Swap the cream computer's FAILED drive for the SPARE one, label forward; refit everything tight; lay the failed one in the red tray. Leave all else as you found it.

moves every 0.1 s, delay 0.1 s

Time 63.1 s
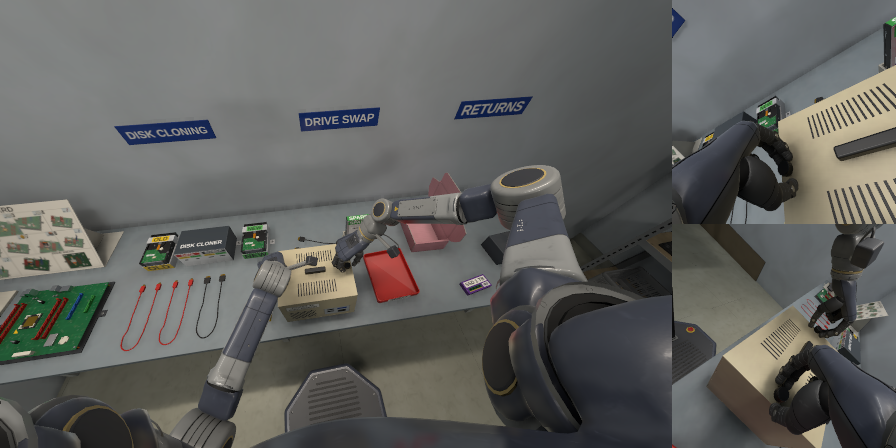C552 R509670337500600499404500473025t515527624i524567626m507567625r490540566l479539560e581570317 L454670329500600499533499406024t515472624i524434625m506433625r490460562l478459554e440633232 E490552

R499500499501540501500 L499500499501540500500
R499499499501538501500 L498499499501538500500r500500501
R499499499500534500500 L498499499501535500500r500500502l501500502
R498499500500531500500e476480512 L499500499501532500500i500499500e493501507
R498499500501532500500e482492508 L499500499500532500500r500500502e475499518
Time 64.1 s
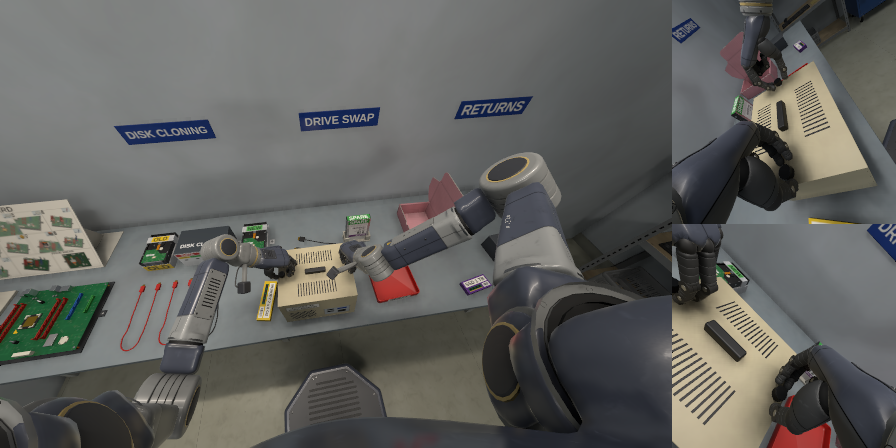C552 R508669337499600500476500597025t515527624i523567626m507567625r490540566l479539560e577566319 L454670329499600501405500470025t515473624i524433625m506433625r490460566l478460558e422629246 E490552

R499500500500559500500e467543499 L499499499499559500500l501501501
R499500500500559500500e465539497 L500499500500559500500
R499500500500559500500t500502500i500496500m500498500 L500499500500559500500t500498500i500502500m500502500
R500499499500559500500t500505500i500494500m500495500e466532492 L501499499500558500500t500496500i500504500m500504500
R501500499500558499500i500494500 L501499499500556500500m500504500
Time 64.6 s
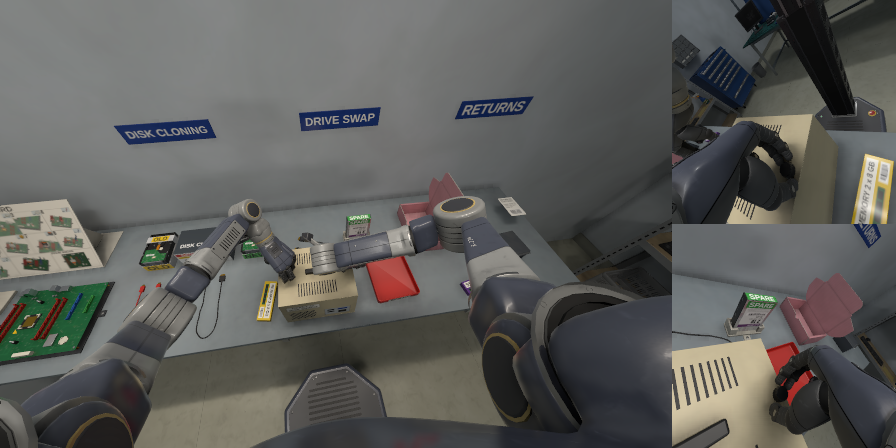C552 R508669337499600499577501564023t515528624i524565626m507566625r490540566l479539560e562589317 L454670329500600500432500573023t515472624i524434625m506434625r490460566l479461559e416611278 E490552

R501500499500539499500t500504500i500495499m500495500 L500499499500538499500t500496500i500504500m500504500
Rt500504500i500498499m500496500 L500499499500515500500t500497500i500504500m500504500
R500499498501502500500t500505499i500496499m499498499l500500499 L500499498t500496500i500500501m500504500
Rt501511496i499494498m499497498r500500497l500500497 L500499498500500500500t500498499i500501499m500501499
Rt501511496i499493498m499496498 Lt501493498i499503499m500502499r500500498l500499498
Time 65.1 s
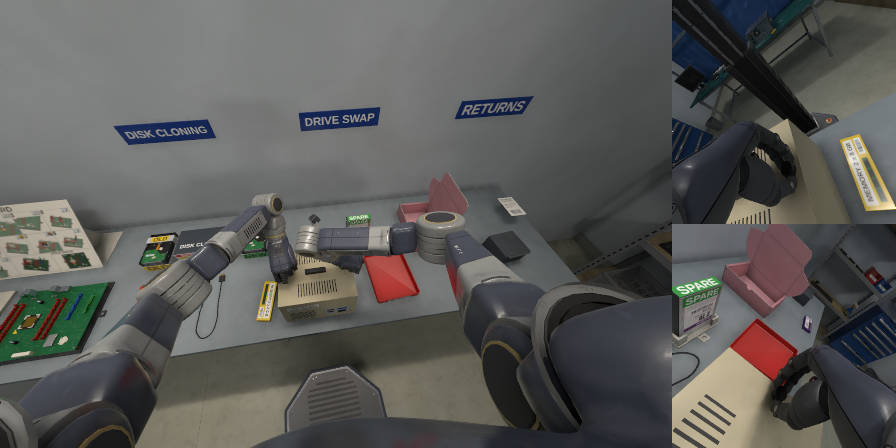C552 R508670336500600500597500523014t515532625i524561626m506561625r490540566l479539559e553596314 L454669330500600500471500596015t515468625i524437626m506439625r490460566l479461559e423603288 E490552

Rt501512496i498492497m500496498r500500497 Lr500500497l500500497
R501499499500498500500t501510497i498493498m500497499r500500497l501501498 L500499498500498500500t501492498i499504499m500503499
R501499499500480500500r500500497l501501498e508490505 L500499497501480500500t501490497i499505498m500504498r500500497l501500498
R500499499500457500500l501501498 L500500497501457500500r500500497l501499498
R500498499501444500500t501511497i499492498r500500497l500500498e528475508 L500500497500444500500t502488496i499505498m499504498l501499498
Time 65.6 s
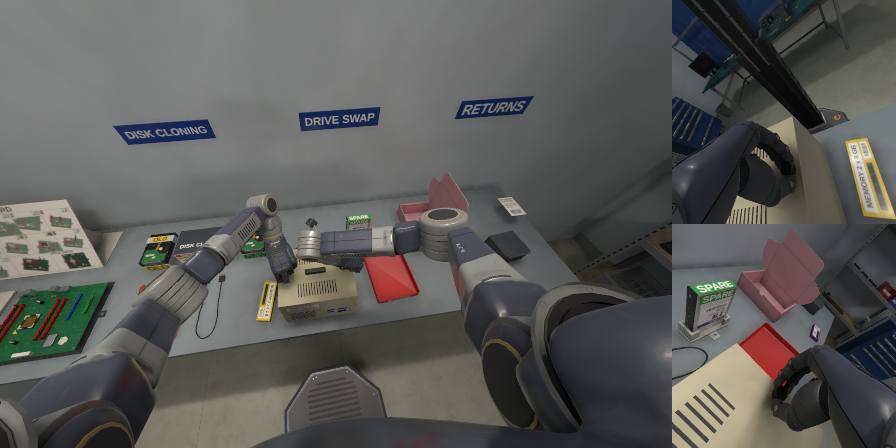C552 R508670336500600500590500543013t515533624i524561625m506560624r490540561l479540555e554595315 L454670329500600501451499587013t515467624i523438625m507439625r490460562l479461556e421605286 E490552

R500499499501441500500t501512496m500496498l500500498e532469508 L501499497500441500500t502486496i499505499m499505498r500500497l500500498
R501499499500441500500t501514496i499491497r500501497l500500498e532463507 L501499497500441500500t503484495i499506499l500500498
R501499499499442500500t502515495i498491497m500495498l500501498 L501499497500441500500m500505498r500499497l500500498
R501499499499442501500e542472493 L502500498500441500500l500499498e516531442
R500499499500442501500r499501499l500501498 L503500497500441500500t504485495r500499498
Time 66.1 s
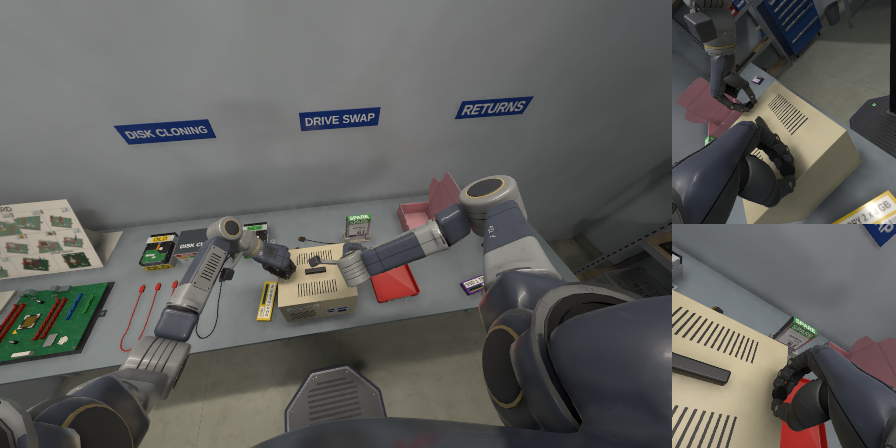C552 R509670337501600500512500599012t515533624i524560626m506560624r490541558l479541553e572578318 L454670329499600500400499506013t513467624i523439625m506440624r490460559l479460553e415622259 E490552

R500499499500442501500 L503499497500441500500r500499498l500499499
R500499499500442501500 L503500498500442500500t505485495l500499499
R500499499500445501500r500501499 L503500498501445500500
R500499499500448501500 L503499498501448501500r499498499
R500499499499452500500 L503499498500452501500
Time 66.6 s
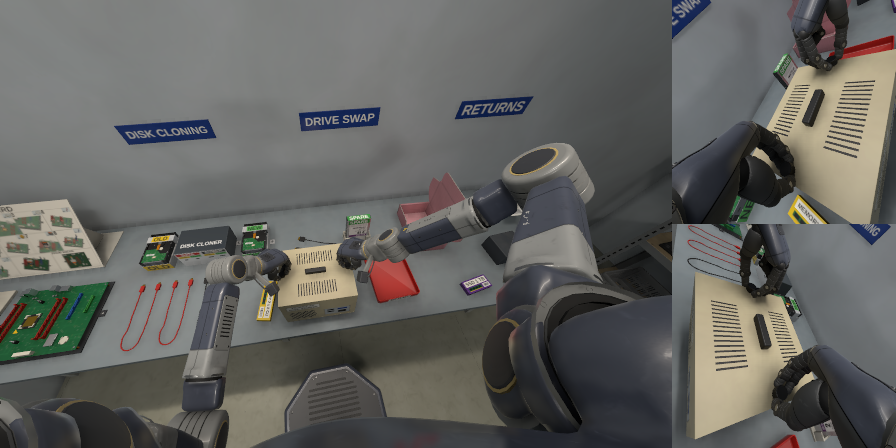C552 R509670337500600501412500547012t515533624i524561626m506560624r490542556l478542551e583560317 L453670329500600500458500409012t514467624i523439625m506439624r490459556l478459551e438633232 E490552

R500499499499457500500e483497508 L503499498500456500500
R499499498499459501500t501513496i498489496r500501499e490510504 L503500498500459501500
R498499498500460501500e494520502 L504500498500460501500
R499499498500460500500e492527502 L504500498500460501500
R499499498499460500500e486529503 L503500498500460501500
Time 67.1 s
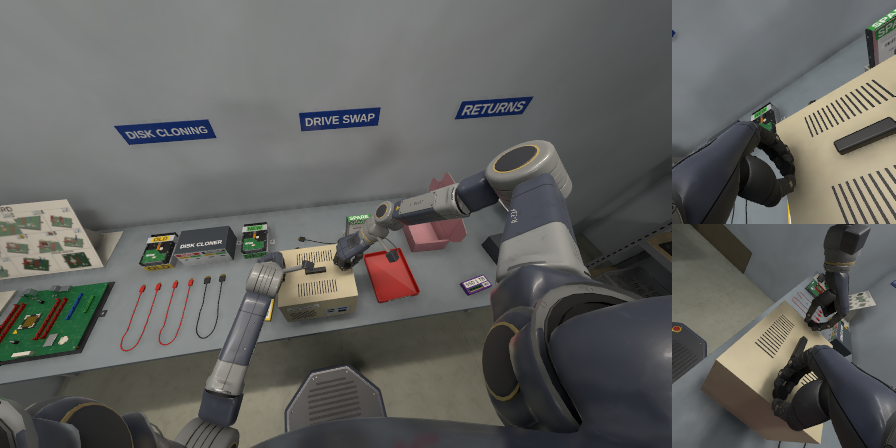C552 R509670337499600501405500468012t515533624i524561626m506560625r490543556l478542551e577561319 L454670329501600500537500407012t514466623i523438625m506439625r490457556l478458551e442633228 E490552

R500499499499456499500t502512496i499491497m500496498 L502500499499456501500
R500499499500451499500t502509497i499493498m501497499e459517510 L502500499499451501500
R500499498500447500500e455519508 L501500500500446501500
R501499498500444500500 L501499500500443501500
R501499498500454499500t500505499i499496499m500498500 L502499500499453501500t502492498i500504499m500503499
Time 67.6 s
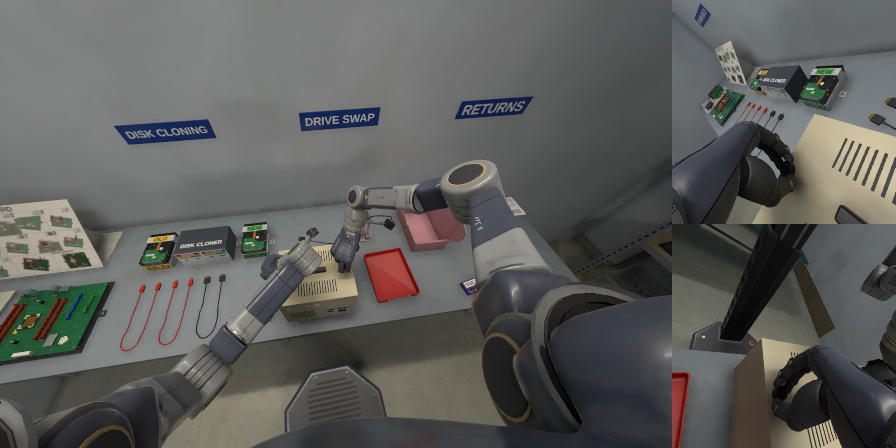C552 R508669337499600500468500405013t515533624i524561626m506561625r490543556l478542551e562572323 L454670329500600501596500473012t515466624i523438625m506439624r490457556l478458551e433629256 E490552

R501499499500476499500t500501500i500499500m499500500 L502499499499476500500t500499500i500501500m500500501
Rt500499500i500502500m499501500 L501499499500493500500t500501500i500498500m500498500
R501499498t500498500i500503500m500503500 Lt500502500i499497500m500497500
Rt500497500i500504500m500504500 L502499499t501503500i500496500m500496500
Rt500497500i500503500 Li500497500m500497500
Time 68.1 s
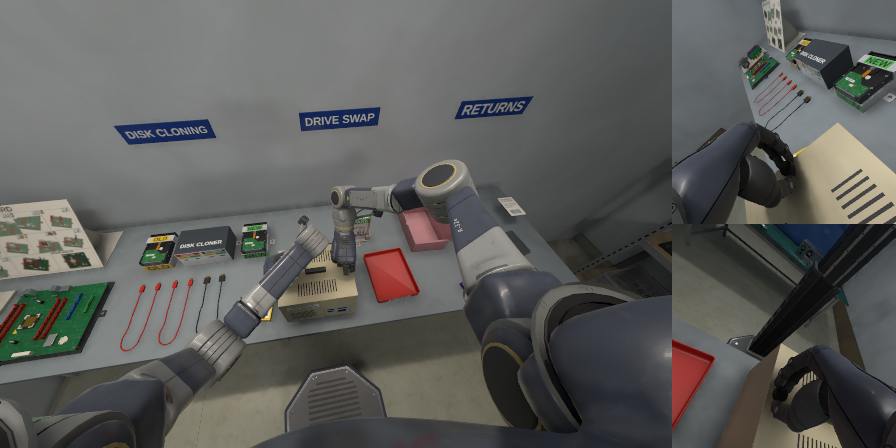C552 R508669337500600500500500400017t514530624i524563626m506563625r490543556l478542551e550573324 L454669329500600501600500506017t514468624i523436626m506437625r490457556l478458551e438625266 E490552

Ri500503500r500500501
Rm500501500r500499502l500499501
Rr500498506l500498505 Li500499500
Rt501499500m501501500r500499504l500499504 Lt500501500r500501502l501502503
R500499499500511500500r500499506l501499506 L499500499500511500500t500502500i500500499r500502506l501502505
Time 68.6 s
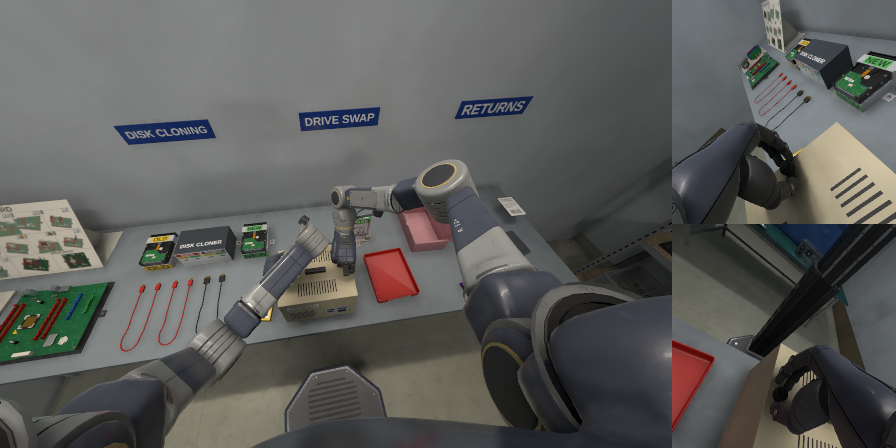C552 R508669337500600500500500400023t514528624i524567626m506565625r490541559l478540553e550573324 L455669329500600500600500506022t515470624i524433626m506434625r490457556l478458551e438625266 E490552

R501500499500535500500r500499505 L499500499500535500500m500499500r500501504l500501504
R501500498500551500500r500499505l501499504 L500500497500551500500i500501500r500503504l500501502e480514457
R501498497500555500500r500500502l500500502 L501500496500555499500r500501505l500500502
R501498498500553501500r500500501 L501500497500553499500
R500499498500547501500l500500501 L501499498501548500500
